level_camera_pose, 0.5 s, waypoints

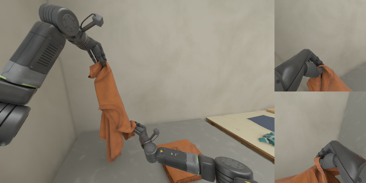R -26 388 567, -78 -29 55, 46 32 83, 0, tips 16 39 125, 22 51 126, 3 47 125, -13 46 122, -28 49 109. L -172 -20 499, 24 84 48, 8 48 -87, 0, tips 15 -38 125, 21 -52 126, 4 -51 126, -12 -47 122, -27 -49 109. Base. Head -5 15. Camera 728, 0 26 96, 100 0 0
R493597392422471555546532583000t500500500i500500500m500500500r500500500l500500500 L457495375524584548508548413000t500500500i500500500m500500500r500500500l500500500 B500500500 E500500

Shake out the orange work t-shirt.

R495584388407474524521514597000t503532485i497481491m502493496r500501500l500501500 L454497374522585548508547412000t504468485i498520491m501509495l499500500
